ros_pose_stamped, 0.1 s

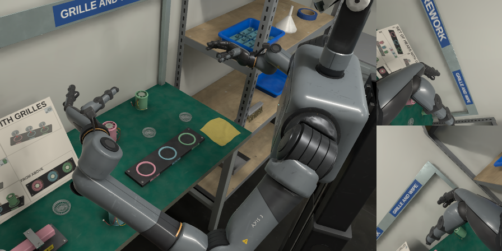R 388 -442 348, 75 66 -2, 66 -75 7, 81, tips 17 -1 125, 28 95 125, 6 98 125, -13 40 66. L 600 151 492, 5 -99 13, -95 0 31, 96, tips 17 13 122, 29 -106 124, 6 -107 125, -13 -40 67. Camera 221 815 1042, 14 -75 -65, -96 -27 10
right_pose: {position: {x: 0.3879, y: -0.4421, z: 0.3484}, orientation: {x: -0.661, y: -0.274, z: -0.663, w: 0.221}}
right_gripper: {position: 0.0812}
right_thumb: {thumb_x: 0.0168, thumb_y: -0.0013, thumb_z: 0.1249}
right_index: {index_x: 0.0280, index_y: 0.0952, index_z: 0.1255}
right_middle: {middle_x: 0.0056, middle_y: 0.0976, middle_z: 0.1249}
right_ring: {ring_x: -0.0131, ring_y: 0.0403, ring_z: 0.0661}
left_pose: {position: {x: 0.6001, y: 0.1511, z: 0.4917}, orientation: {x: 0.543, y: -0.374, z: 0.456, w: 0.598}}
left_gripper: {position: 0.0960}
left_thumb: {thumb_x: 0.0168, thumb_y: 0.0130, thumb_z: 0.1218}
left_index: {index_x: 0.0291, index_y: -0.1059, index_z: 0.1235}
left_middle: {middle_x: 0.0056, middle_y: -0.1069, middle_z: 0.1246}
left_ring: {ring_x: -0.0131, ring_y: -0.0399, ring_z: 0.0670}

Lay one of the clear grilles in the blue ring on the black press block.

right_pose: {position: {x: 0.3887, y: -0.4287, z: 0.2971}, orientation: {x: -0.700, y: -0.308, z: -0.610, w: 0.206}}
right_gripper: {position: 0.0837}
right_thumb: {thumb_x: 0.0168, thumb_y: -0.0049, thumb_z: 0.1241}
right_index: {index_x: 0.0284, index_y: 0.0954, index_z: 0.1248}
right_middle: {middle_x: 0.0056, middle_y: 0.0961, middle_z: 0.1252}
right_ring: {ring_x: -0.0131, ring_y: 0.0403, ring_z: 0.0676}
left_pose: {position: {x: 0.6001, y: 0.1508, z: 0.4916}, orientation: {x: 0.543, y: -0.374, z: 0.456, w: 0.598}}
left_thumb: {thumb_x: 0.0168, thumb_y: 0.0126, thumb_z: 0.1220}
left_ring: {ring_x: -0.0130, ring_y: -0.0399, ring_z: 0.0669}
